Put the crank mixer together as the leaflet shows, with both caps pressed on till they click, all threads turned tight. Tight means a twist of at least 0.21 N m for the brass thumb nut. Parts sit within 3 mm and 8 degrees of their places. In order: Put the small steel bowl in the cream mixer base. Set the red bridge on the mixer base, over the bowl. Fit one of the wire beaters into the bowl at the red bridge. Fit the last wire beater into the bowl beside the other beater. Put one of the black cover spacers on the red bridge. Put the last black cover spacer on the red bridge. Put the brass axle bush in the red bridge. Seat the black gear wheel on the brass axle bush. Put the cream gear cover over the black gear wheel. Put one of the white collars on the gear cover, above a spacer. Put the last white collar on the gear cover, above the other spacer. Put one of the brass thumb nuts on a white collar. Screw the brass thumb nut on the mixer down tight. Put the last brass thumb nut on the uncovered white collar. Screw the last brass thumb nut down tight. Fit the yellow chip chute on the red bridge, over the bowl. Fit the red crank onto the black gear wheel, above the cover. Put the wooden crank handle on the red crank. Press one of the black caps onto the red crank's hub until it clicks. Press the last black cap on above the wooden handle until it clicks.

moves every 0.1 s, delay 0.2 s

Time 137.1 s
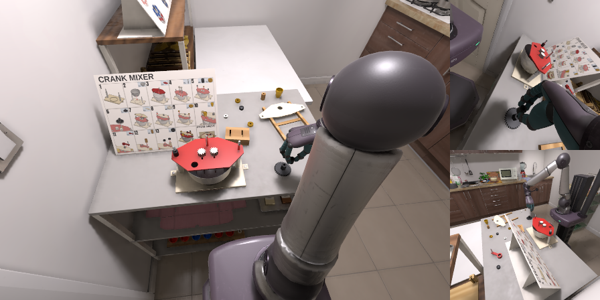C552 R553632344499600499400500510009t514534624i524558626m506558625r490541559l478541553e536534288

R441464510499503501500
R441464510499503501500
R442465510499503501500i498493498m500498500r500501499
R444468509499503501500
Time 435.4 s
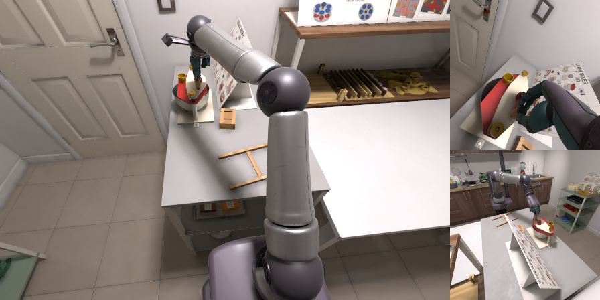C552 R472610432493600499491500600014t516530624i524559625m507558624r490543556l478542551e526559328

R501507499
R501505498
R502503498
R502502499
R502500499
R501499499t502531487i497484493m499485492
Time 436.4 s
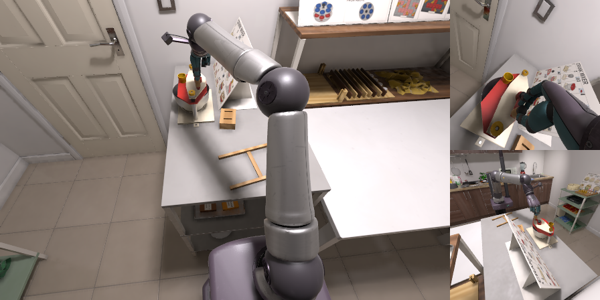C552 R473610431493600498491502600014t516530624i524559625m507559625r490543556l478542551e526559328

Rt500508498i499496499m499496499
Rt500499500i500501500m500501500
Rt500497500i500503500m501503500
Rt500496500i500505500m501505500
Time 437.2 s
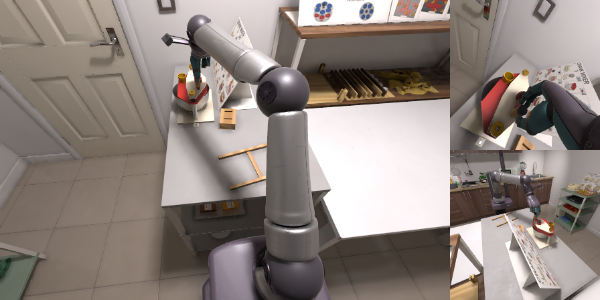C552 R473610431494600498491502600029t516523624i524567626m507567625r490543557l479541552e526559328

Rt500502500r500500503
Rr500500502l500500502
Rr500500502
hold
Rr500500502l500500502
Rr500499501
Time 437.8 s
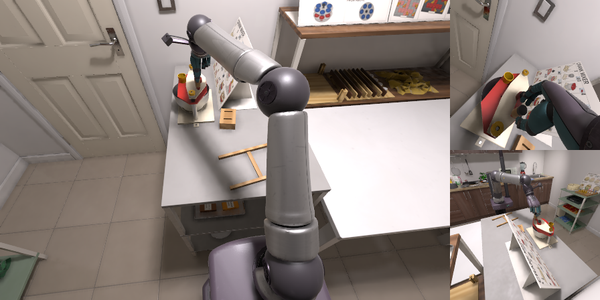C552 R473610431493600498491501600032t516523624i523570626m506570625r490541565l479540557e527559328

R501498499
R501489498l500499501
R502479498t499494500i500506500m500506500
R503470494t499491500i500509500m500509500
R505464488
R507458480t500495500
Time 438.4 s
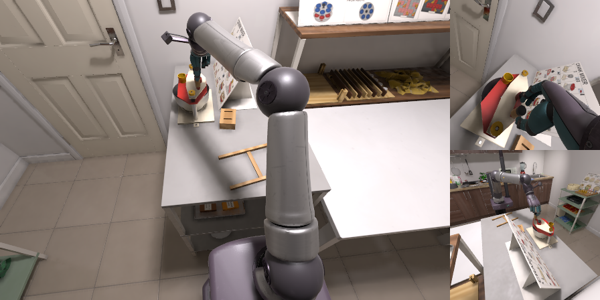C552 R473608431493600498491501600034t515523624i523571626m506571625r490540566l478539560e526559327

R510454475l501500500e509482483
R510458476e509484484
R508467480
R505480487
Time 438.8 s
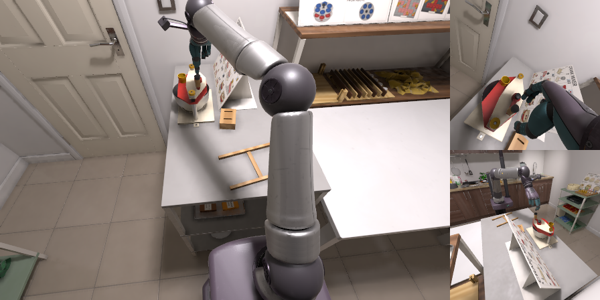C552 R474596426493600498491501600050t515515624i523579626m506579625r490540566l478539560e527554323

hold
hold
R502498499
hold
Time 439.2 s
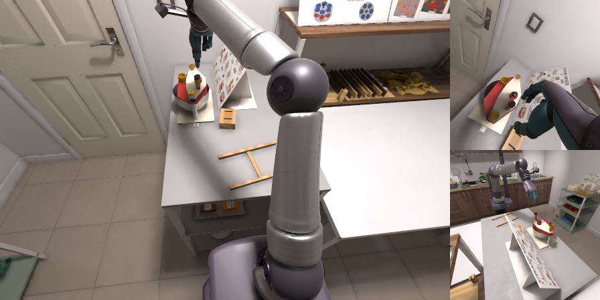C552 R476588422493600498491501600050t515514624i523579626m506579625r490540566l479539560e529551320

hold
hold
hold
hold
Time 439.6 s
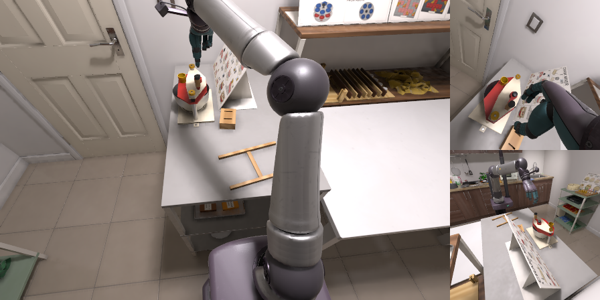C552 R476588421493600498491501600050t515514624i523579626m506579625r490540566l479539560e529551320

hold
hold
hold
hold
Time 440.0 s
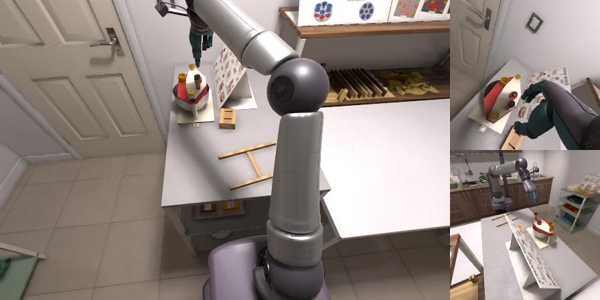C552 R476588422493600498491501600050t515514624i523579626m506579625r490540566l479539560e529551320

hold
hold
hold
hold
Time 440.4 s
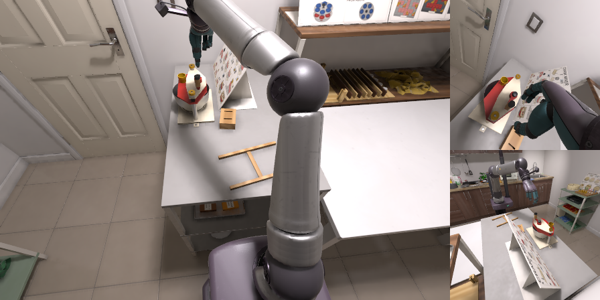C552 R476588422493600498491501600050t515514624i523579626m506579625r490540566l479539560e529551320

done
